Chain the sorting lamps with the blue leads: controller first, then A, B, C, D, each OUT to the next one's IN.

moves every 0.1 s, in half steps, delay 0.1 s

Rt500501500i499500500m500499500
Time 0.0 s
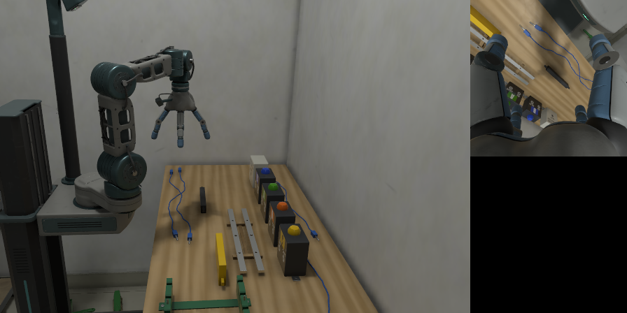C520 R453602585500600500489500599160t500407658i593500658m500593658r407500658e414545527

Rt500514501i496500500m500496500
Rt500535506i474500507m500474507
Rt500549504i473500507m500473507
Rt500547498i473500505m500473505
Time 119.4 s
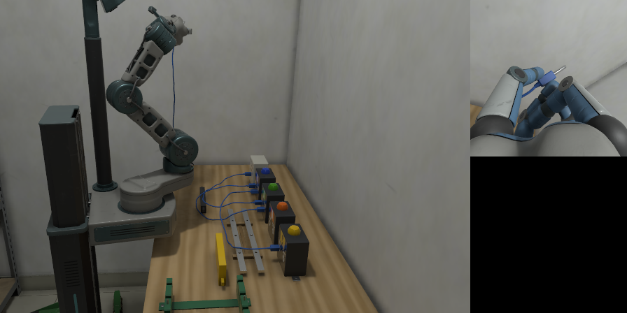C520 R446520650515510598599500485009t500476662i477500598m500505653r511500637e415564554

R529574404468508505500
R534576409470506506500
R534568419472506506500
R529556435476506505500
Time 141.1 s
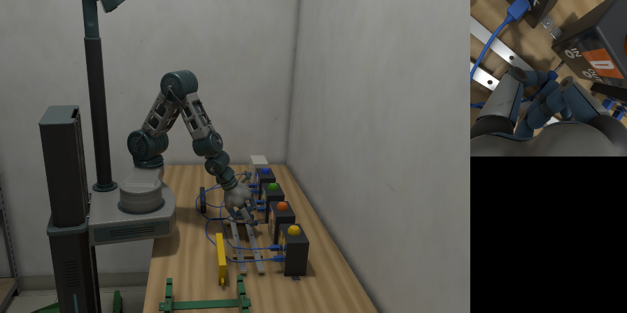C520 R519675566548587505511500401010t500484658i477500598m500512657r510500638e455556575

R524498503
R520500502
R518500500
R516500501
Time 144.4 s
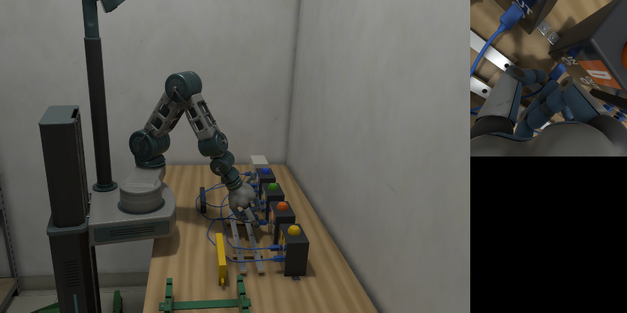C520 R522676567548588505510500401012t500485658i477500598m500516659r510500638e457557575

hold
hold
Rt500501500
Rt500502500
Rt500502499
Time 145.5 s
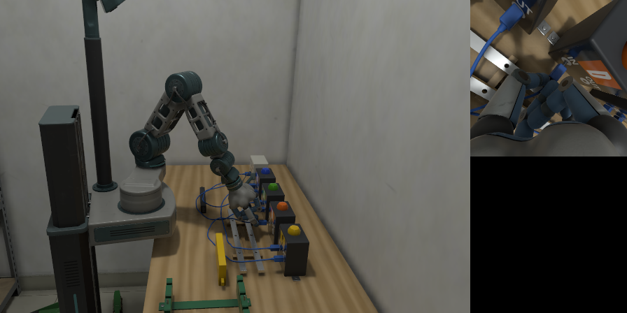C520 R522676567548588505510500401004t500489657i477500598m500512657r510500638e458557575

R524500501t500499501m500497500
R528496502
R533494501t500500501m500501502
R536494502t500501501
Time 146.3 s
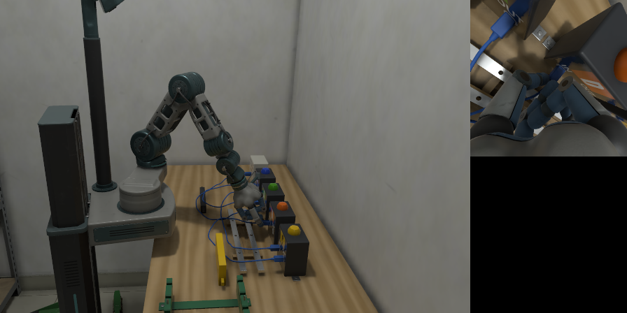C520 R526676567546589505510500400005t500489658i477500598m500513658r510500638e460557576

R514496501
R496484499
R476462497
R460426495500500502500t500500499m500497498
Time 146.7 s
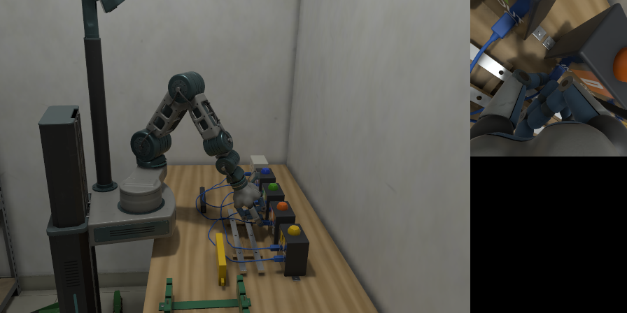C520 R525674567547588504510500400005t500489658i477500598m500513659r510500638e456555577

R456396496500500508500m500499499e397456539
R460382497499500516500t500499500
R460378495498500520500
R464378496499500524500
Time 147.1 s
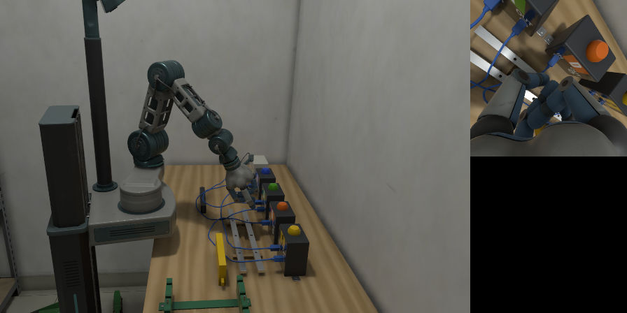C520 R515651566541591504510499401003t500489657i477500598m500511658r510500638e435547586

R464384496499500524500
R470402497500500520500
R476428499499500516500
R488462497500500510500
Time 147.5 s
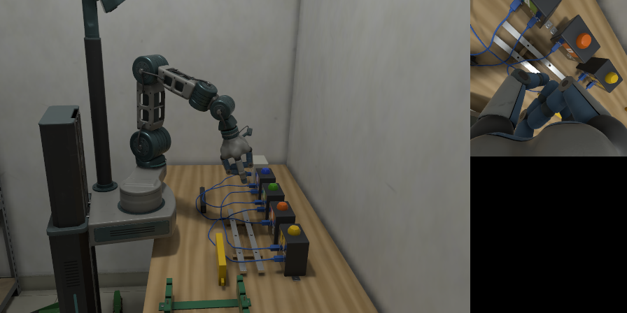C520 R508629566527596502510500400004t500489657i477500598m500511658r510500638e426545591

hold
R500498500
hold
R500500500t500491500i509500528m500510500r475500517
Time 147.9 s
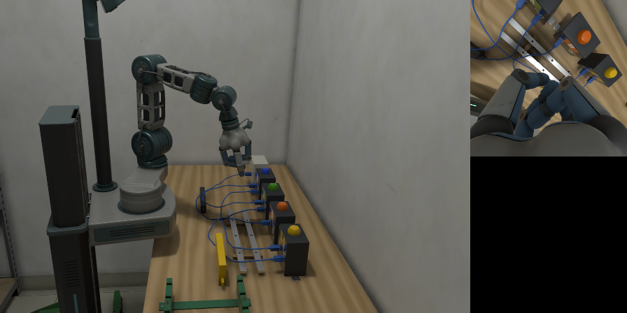C520 R507626566524597502510500400004t500489657i477500598m500511658r510500638e427545591

Rt500481501i554500559m500516500r463500519
Rt500471501i564500555m500531501r452500516
Rt500464500i573500538m500530500r462500505
Rt500462499i556500510m500535500r462500502
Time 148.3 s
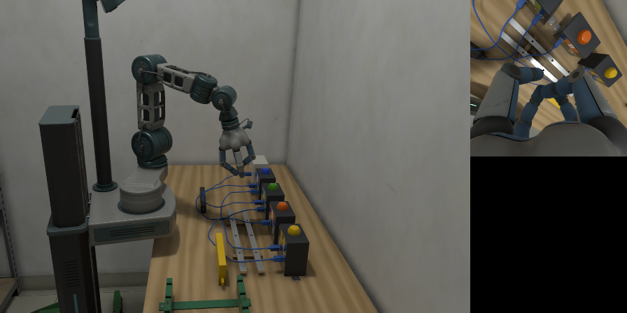C520 R507626566524597503510500400060t500458659i533500656m500538659r464500658e427545591

Rt500465500i538500503m500541499r457500500
Rt500462499i543500500m500545499r454500499
Rt500476500i528500500m500530499r470500499
Ri518500499r485500499
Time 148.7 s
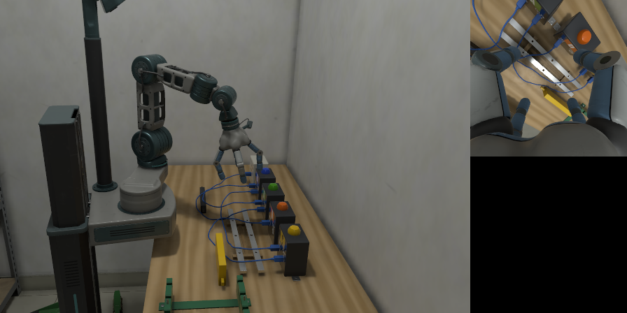C520 R507626566524597503510500400154t500412658i584500659m500585659r415500659e427545591

Rt500495499i509500498m500509499r492500499
Rt500496499m500506499
hold
Rt500499500
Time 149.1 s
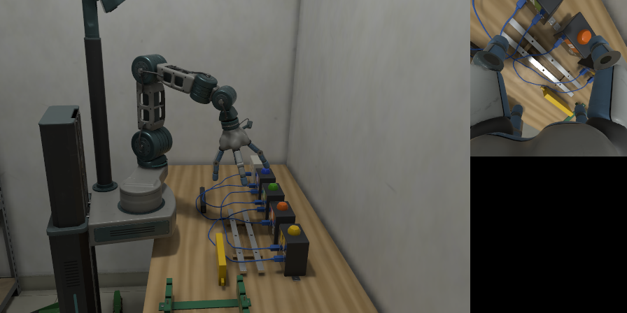C520 R507626566524597503510500400160t500407657i592500658m500593658r407500658e427545591

hold
hold
hold
hold
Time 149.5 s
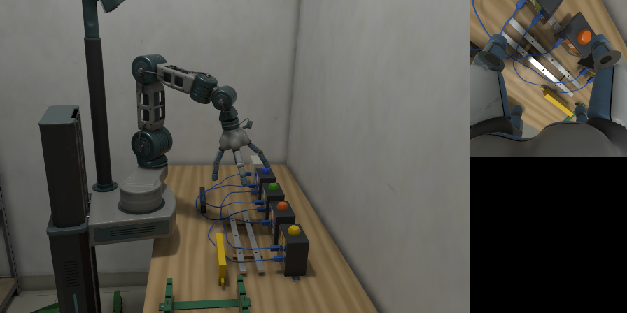C520 R507626566524597503510500400160t500407658i593500657m500593657r407500658e427545591

hold
hold
hold
hold
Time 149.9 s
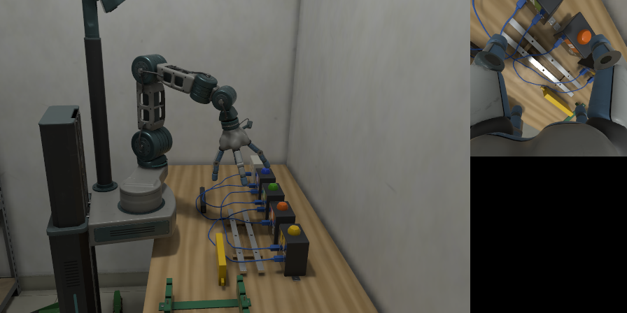C520 R507626566524597503510500400160t500407658i593500657m500593657r407500658e427545591

done
